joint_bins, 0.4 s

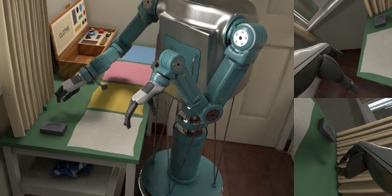R joints 21 36 -34 113 -14 -66 27, 536 -283 778, 32 -43 -84, 94 22 25, 4, tips 16 33 123, 16 61 124, 6 43 73. L joints 19 -8 -22 135 -18 -110 10, 431 116 879, 0 0 -100, -100 0 0, 96, tips 15 12 123, 21 -106 124, 4 -106 125. Torso joints 251. Base. Camera 1007 787 1493, -57 -64 -52, -77 63 7

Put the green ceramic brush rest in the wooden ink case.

138 147 116 121 154 151 93 32 128 128 128 128 128 128 128 128 127 128 128 128 128 128 128 128 255 128 128 128 128 128 128 128 128 128 128 128 128 128
